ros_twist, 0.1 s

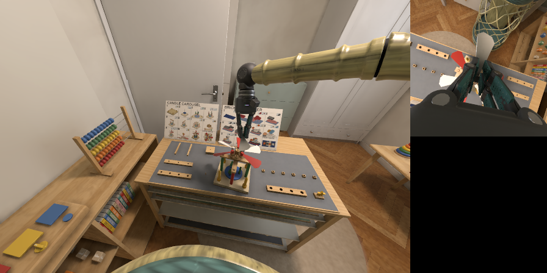R 630 2 354, -40 -10 -91, -18 98 -2, 11. Base. Camera 133 25 701, 76 22 -61, 28 -96 0

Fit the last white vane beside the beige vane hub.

twist: {linear: {x: -0.003, y: 0.021, z: -0.176}, angular: {x: 0.03, y: 0.02, z: -0.55}}
gripper: {position: 0.006}
cmd_vel: {linear: {x: 0.000, y: 0.000}, angular: {z: 0.00}}
